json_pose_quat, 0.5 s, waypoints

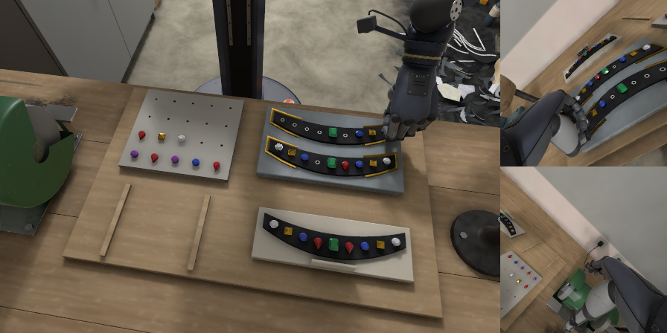R 450 -292 344, 0 0 -100, 100 0 0, 96, tips 15 -12 123, 21 106 124, 4 106 125, -13 107 122, -28 104 102. L 475 296 37, 1 -1 -100, -99 16 -1, 0, tips 18 -39 105, 20 -50 107, 7 -44 69, -10 -41 61, -22 -40 55. Camera 863 32 585, -50 0 -87, 0 100 0
{"right": {"position": [0.450, -0.292, 0.344], "rotation": [0.000, 0.707, 0.707, 0.000], "gripper": 0.096, "thumb": [0.015, -0.012, 0.123], "index": [0.021, 0.106, 0.124], "middle": [0.004, 0.106, 0.125], "ring": [-0.013, 0.107, 0.122], "little": [-0.028, 0.104, 0.102]}, "left": {"position": [0.475, 0.296, 0.037], "rotation": [0.003, -0.649, 0.761, -0.006], "gripper": 0.000, "thumb": [0.018, -0.039, 0.105], "index": [0.020, -0.050, 0.107], "middle": [0.007, -0.044, 0.069], "ring": [-0.010, -0.041, 0.061], "little": [-0.022, -0.040, 0.055]}}

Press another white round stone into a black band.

{"right": {"position": [0.451, -0.292, 0.343]}, "left": {"position": [0.474, 0.296, 0.026], "rotation": [-0.001, -0.649, 0.761, -0.003], "thumb": [0.020, -0.058, 0.094], "index": [0.023, -0.034, 0.095], "middle": [0.007, -0.044, 0.065], "ring": [-0.010, -0.042, 0.057], "little": [-0.022, -0.041, 0.053]}}
